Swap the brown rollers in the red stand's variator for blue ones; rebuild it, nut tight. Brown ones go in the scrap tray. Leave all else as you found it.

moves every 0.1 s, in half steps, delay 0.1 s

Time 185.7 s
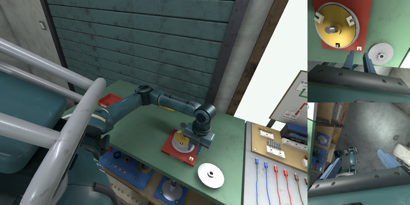C536 R552582219500600499518499402110e493544175 L550641351499600500582501443027e494597399

L500528500
L500518500
L500508500
hold
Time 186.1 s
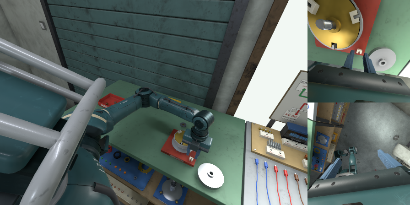C536 R552582219500600499518499402110e493544175 L550647351499600500587501451027e493600400

hold
L502512499
L503524497
L501528498
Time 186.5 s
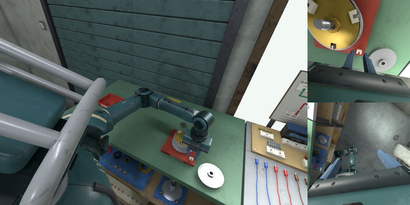C536 R552582219500600499518499402110e493544175 L550648351499600500587501451027e493601399

L500522500
L500512500
L500504500e502492499
Le502490499
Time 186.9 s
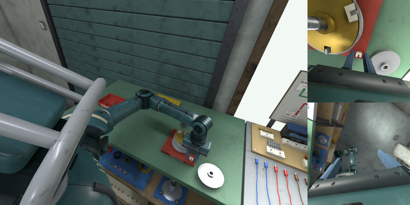C536 R552582219500600499518499402110e493544175 L551653351499600500587501451027e493603399

L500498500500500500473
hold
hold
hold
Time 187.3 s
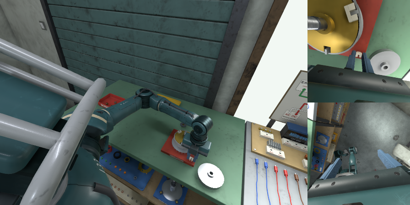C536 R552582219500600499518499402110e493544175 L550653351499600500587501451017e493601399

hold
hold
L500482500
L500464500
L500454500
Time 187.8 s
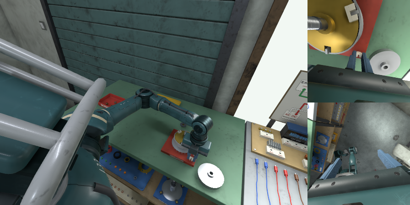C536 R552582219500600499518499402110e493544175 L550651351499600500587501451016e493601399

L499450502
L493438511
L484434522
L465452542
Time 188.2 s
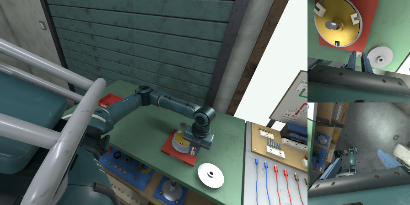C536 R552582219500600499518499402110e493544175 L550640352499600500587501451016e493597400

L450482557
L457504553
L471514534
L486512517
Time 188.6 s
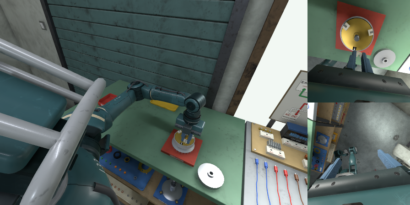C536 R552582219500600499518499402110e493544175 L542634362500600500587500451016e483595406

hold
hold
hold
L501506498
L501514498
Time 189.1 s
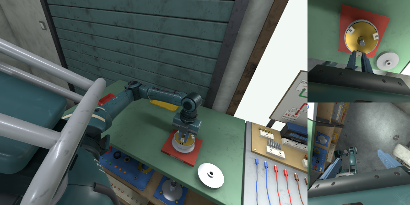C536 R552582219500600499518499402110e493544175 L540636364499600500587501451016e481596408

L502514499
L500508500
L498506501
L497506503
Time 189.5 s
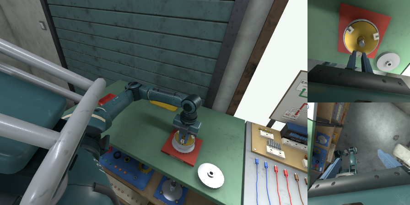C536 R552582219500600499518499402110e493544175 L540638364499600500587501451016e481597408

L495506504500500500500
L493506504
L496506501
L496504499
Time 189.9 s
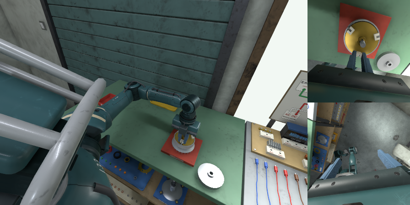C536 R552582219500600499518499402110e493544175 L540638364500600500587500451016e479597408

L497506497
L497508497
L498508499
L498508501
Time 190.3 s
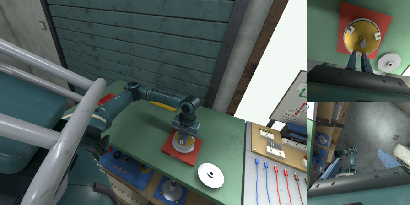C536 R552582219500600499518499402110e493544175 L539639364500600500587500451016e480597408

L500508500
hold
hold
hold
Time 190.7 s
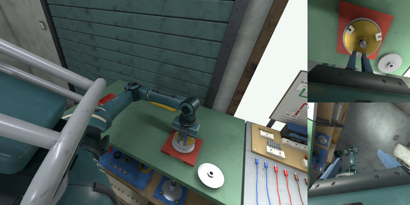C536 R552582219500600499518499402110e493544175 L539640364499600500587500451016e480598408

L500500500500500500510
L500500500500500500508
hold
hold
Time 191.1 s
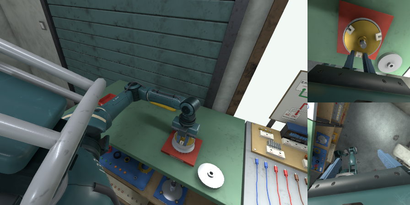C536 R552582219500600499518499402110e493544175 L539640364499600500587501451024e480598408

L502490499
L500472500
Re500500500 L500456500e504478499
L500450500
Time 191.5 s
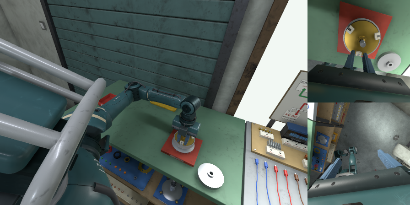C536 R552582219500600499518499402110e493544175 L539638364499600500587501451024e480597408

L513454488500494500518
L539466463500486500500
L559480440500478500500
L570490427500474500500
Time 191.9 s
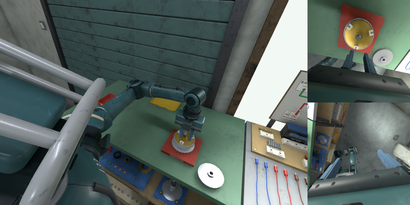C536 R552582219500600499518499402110e493544175 L543628360500600500589500455034e486593405

L575500423500474500500
L577506423500474500500
L568526429500472500500e561496433
L555558442499472498500
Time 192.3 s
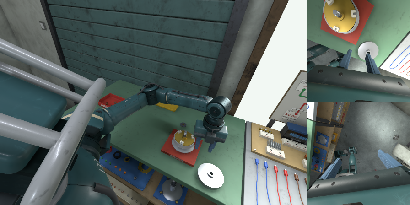C536 R552582219500600499518499402110e493544175 L559627344499600500596501474042e503591390

L540578461499476498500
L523584479499478498500
L510570491499484498500
L503542497
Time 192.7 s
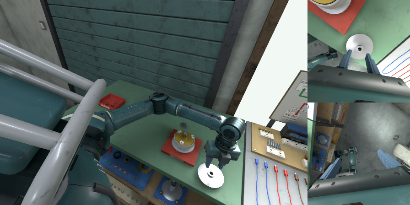C536 R552582219500600499518499402110e493544175 L568642334499600500600501493042e510596381

L500518500
L501506502
L501502502
hold
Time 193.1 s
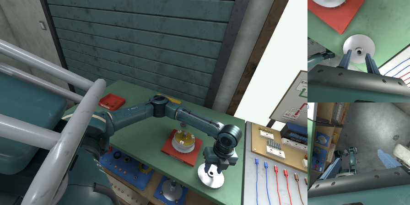C536 R552582219500600499518499402110e493544175 L568648333499600500600501495042e510599381

hold
L500514500
L501526498
L501528498
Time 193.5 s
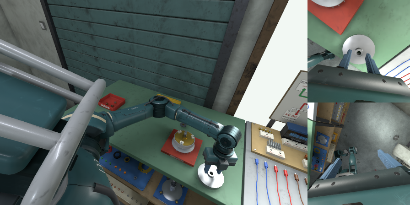C536 R552582219500600499518499402110e493544175 L568650333499600500600501495042e510600381

L500522500
L500514500
L500504500
hold
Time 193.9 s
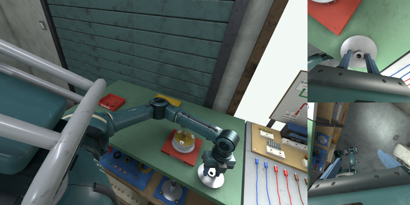C536 R552582219500600499518499402110e493544175 L568654333499600500600501495042e510602381

L500500500500500500460
L500500500500500500460
L500500500500500500460
L500500500500500500467
hold
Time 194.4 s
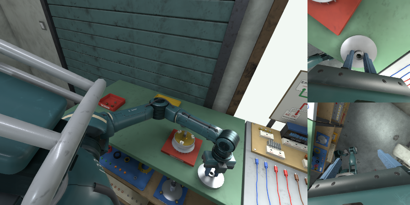C536 R552582219500600499518499402110e493544175 L568654333499600500600501495028e510602381

hold
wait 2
L500478500
L500458500
L500446500
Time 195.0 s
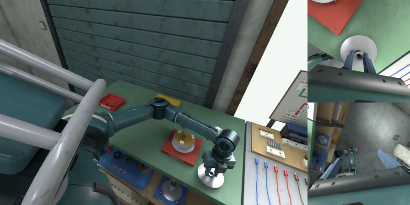C536 R552582219500600499518499402110e493544175 L568653333499600500600501495027e510602381

L498442501500498500500e504468499
L497428505500492500500e500460500
L491418513500486500500e495460506
L481414529500484500500e486462517
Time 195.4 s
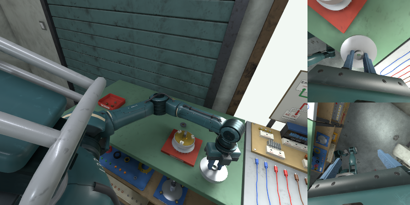C536 R552582219500600499518499402110e493544175 L568639334499600500600501498027e510595381

L470418547500482500500e472458531
L459436565500482500500e456456547
L450460578500482500500e444468557
L446480585501482502500
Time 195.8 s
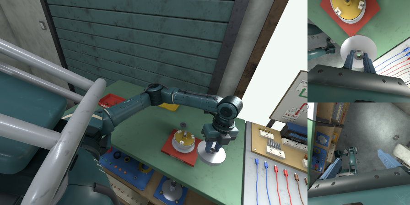C536 R552582219500600499518499402110e493544175 L562623343500600500599500511027e504586388

L445496588501482502500
L447500587500482500500
L450502582500482500500
L460510562501486502500
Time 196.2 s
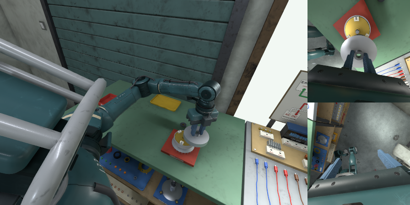C536 R552582219500600499518499402110e493544175 L551620363500600500597500525027e489586402

L474516539501490502500
L487512521
hold
hold
